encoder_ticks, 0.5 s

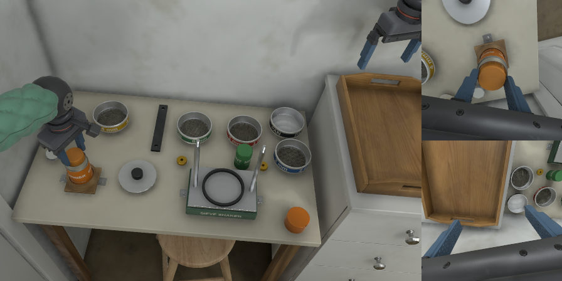R joints 82 55 -78 116 -92 97 -120, 696 -250 1148, 0 0 -100, 0 100 0, 110. L joints 95 61 -121 94 90 -63 75, 770 503 910, 1 0 -100, -69 72 0, 45. Torso joints 791. Base. Camera 165 368 1709, 56 -22 -80, -28 -96 7
2983,2674,1162,3370,1002,3150,688,110,3132,2748,671,3114,3077,1333,2904,45,791,0,0,2048

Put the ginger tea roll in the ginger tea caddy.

2983,2674,1162,3370,1002,3150,688,110,3126,2746,672,3110,3077,1337,2902,60,791,0,0,2048
